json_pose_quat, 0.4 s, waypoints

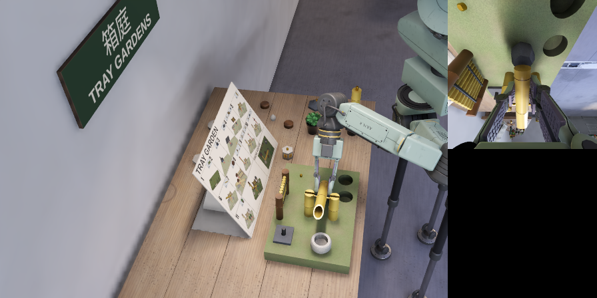R 592 96 966, 31 45 -84, -82 57 0, 25. Base. Camera 1095 949 2091, -18 -70 -69, -94 33 -10
{"arm": {"position": [0.592, 0.096, 0.966], "rotation": [0.252, -0.447, 0.848, 0.132], "gripper": 0.025}, "base": [0.000, 0.000, 0.000]}

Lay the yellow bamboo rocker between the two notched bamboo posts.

{"arm": {"position": [0.592, 0.096, 0.965], "gripper": 0.038}}
